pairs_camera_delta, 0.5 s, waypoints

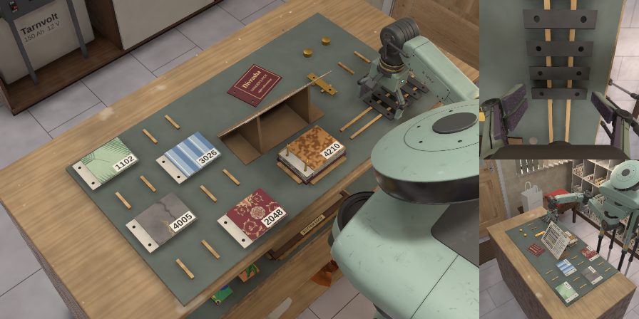R 386 -152 1561, 1 60 80, 66 60 -45, 107. Base. Camera 1198, -1 -60 -80

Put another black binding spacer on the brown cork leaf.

position x=-1 y=+7 z=+8 rotation rx=-0.2 ry=+0.1 rz=+0.2 grip=-18 | base forward=+0 left=+0 turn_left=+0.0
